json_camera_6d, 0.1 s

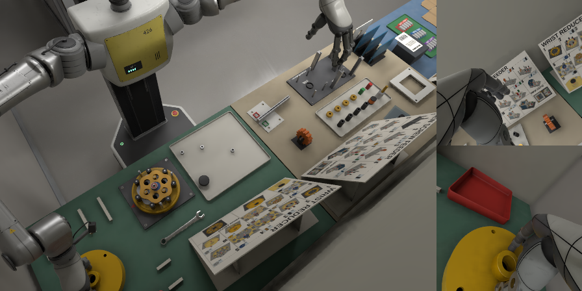R -376 398 866, -5 46 88, 32 85 -43, 36, tips 13 15 134, 16 86 135, 7 47 80, -11 43 71. L 307 -286 864, -4 46 89, -60 -72 35, 104, tips 9 10 133, 25 -112 135, 7 -113 135, -11 -113 131. Base. Camera 1025, 4 -46 -88
{"right": {"position": [-0.376, 0.398, 0.866], "rotation": [0.948, -0.260, 0.185, 0.315, 0.847, -0.427], "gripper": 0.036, "thumb": [0.013, 0.015, 0.134], "index": [0.016, 0.086, 0.135], "middle": [0.007, 0.047, 0.080], "ring": [-0.011, 0.043, 0.071]}, "left": {"position": [0.307, -0.286, 0.864], "rotation": [-0.799, 0.517, -0.307, -0.600, -0.721, 0.348], "gripper": 0.104, "thumb": [0.009, 0.010, 0.133], "index": [0.025, -0.112, 0.135], "middle": [0.007, -0.113, 0.135], "ring": [-0.011, -0.113, 0.131]}, "base": [0.000, 0.000, 0.000]}

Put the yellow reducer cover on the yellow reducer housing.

{"right": {"position": [-0.376, 0.398, 0.865], "rotation": [0.948, -0.259, 0.185, 0.315, 0.847, -0.429], "gripper": 0.035, "thumb": [0.012, 0.015, 0.134], "index": [0.016, 0.084, 0.135], "middle": [0.007, 0.047, 0.081], "ring": [-0.011, 0.043, 0.071]}, "left": {"position": [0.307, -0.286, 0.864], "rotation": [-0.799, 0.517, -0.307, -0.600, -0.721, 0.348], "gripper": 0.104, "thumb": [0.009, 0.010, 0.133], "index": [0.025, -0.112, 0.135], "middle": [0.007, -0.113, 0.135], "ring": [-0.011, -0.113, 0.131]}, "base": [0.000, 0.000, 0.000]}
